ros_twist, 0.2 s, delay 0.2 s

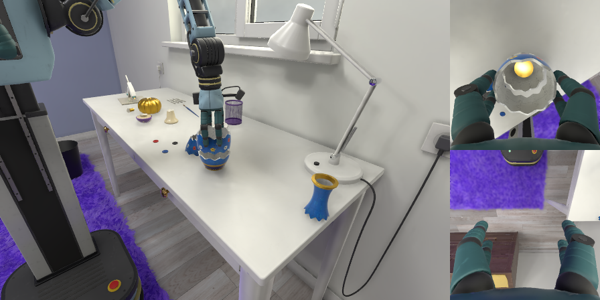R 555 27 365, 0 0 -100, 0 100 0, 112, tips 19 -66 131, 19 66 131, -19 66 131, -19 -66 131. L 332 468 110, 5 5 -100, 74 -67 0, 86, tips 19 51 132, 19 -51 132, -19 -53 132, -19 53 132. Camera 817 103 371, -68 57 -46, 64 77 2

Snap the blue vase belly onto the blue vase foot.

right_twist: {linear: {x: 0.000, y: 0.000, z: 0.000}, angular: {x: 0.00, y: 0.00, z: 0.00}}
right_gripper: {position: 0.112}
right_thumb: {thumb_x: 0.000, thumb_y: 0.000, thumb_z: 0.000}
right_index: {index_x: 0.000, index_y: 0.000, index_z: 0.000}
right_middle: {middle_x: 0.000, middle_y: 0.000, middle_z: 0.000}
right_ring: {ring_x: 0.000, ring_y: 0.000, ring_z: 0.000}
left_twist: {linear: {x: -0.001, y: 0.003, z: -0.044}, angular: {x: 0.01, y: 0.02, z: 0.00}}
left_gripper: {position: 0.069}
left_thumb: {thumb_x: 0.000, thumb_y: -0.052, thumb_z: -0.010}
left_index: {index_x: 0.000, index_y: 0.076, index_z: -0.017}
left_middle: {middle_x: 0.000, middle_y: 0.075, middle_z: -0.017}
left_ring: {ring_x: 0.000, ring_y: -0.076, ring_z: -0.017}
